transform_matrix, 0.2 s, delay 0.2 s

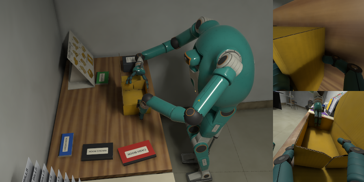R 463 -136 63, 13 94 -32, 94 -2 34, 117, tips 0 -65 148, 12 59 149, -12 79 143. L 475 88 16, 18 -52 -84, 8 85 -51, 19, tips 0 17 127, 12 -21 130, -12 -16 130. Base. Camera 567 1420 1238, -5 -78 -62, -100 8 -3
right matrix: -0.310 0.942 0.130 0.463 0.345 -0.016 0.939 -0.136 0.886 0.336 -0.320 0.063; gripper: 0.117; thumb: 0.000 -0.065 0.148; index: 0.012 0.059 0.149; middle: -0.012 0.079 0.143
left matrix: -0.982 0.075 0.176 0.475 -0.028 0.854 -0.520 0.088 -0.189 -0.515 -0.836 0.016; gripper: 0.019; thumb: 0.000 0.017 0.127; index: 0.012 -0.021 0.130; middle: -0.012 -0.016 0.130
base: 0.000 0.000 0.000

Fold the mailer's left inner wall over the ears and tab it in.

right matrix: -0.247 0.963 0.110 0.463 0.338 -0.021 0.941 -0.137 0.908 0.270 -0.320 0.053; gripper: 0.099; thumb: 0.000 -0.061 0.147; index: 0.012 0.060 0.148; middle: -0.012 0.059 0.149
left matrix: -0.982 0.079 0.173 0.475 -0.024 0.852 -0.523 0.088 -0.189 -0.517 -0.835 -0.005; gripper: 0.003; thumb: 0.000 0.015 0.128; index: 0.012 -0.016 0.130; middle: -0.012 -0.015 0.130
